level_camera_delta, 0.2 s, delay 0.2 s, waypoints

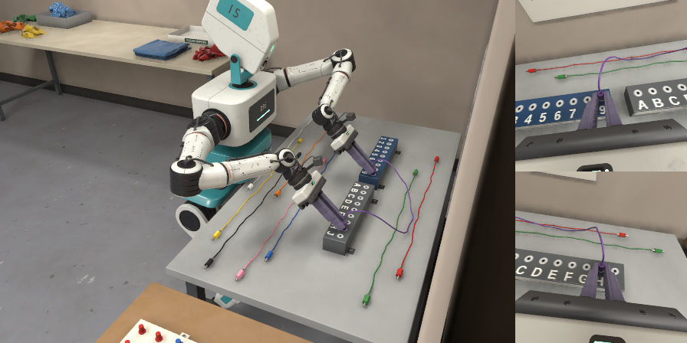R 230 855 1092, 66 68 -30, -43 2 -90, 15. L 383 853 1400, 65 68 -33, -44 -1 -90, 15. Base. Camera 923, -1 52 85, 100 2 0

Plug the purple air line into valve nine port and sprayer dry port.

R500498500501500502486 L501497500501500502486 B500500500
